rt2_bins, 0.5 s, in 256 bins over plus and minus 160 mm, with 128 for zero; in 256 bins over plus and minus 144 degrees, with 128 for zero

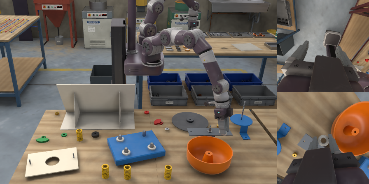R 388 -641 116, 15 -25 -96, -64 -76 10, 38. L 400 300 333, 0 0 -100, 0 -100 0, 94. Base. Camera -109 -1802 914, 5 89 -45, 100 -5 2

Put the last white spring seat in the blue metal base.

0 39 145 138 135 131 142 178 128 128 128 128 128 128 0 128 128 128
